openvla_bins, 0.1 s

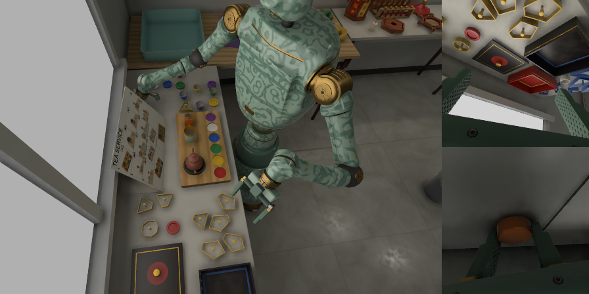R -476 -189 1359, -51 66 55, 50 75 -43, 41. L 84 204 849, -54 73 43, 62 68 -39, 110. Base. Camera 1095, 4 -52 -85

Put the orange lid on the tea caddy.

134 124 128 128 128 128 71 128 128 128 128 128 128 255 128 128 128
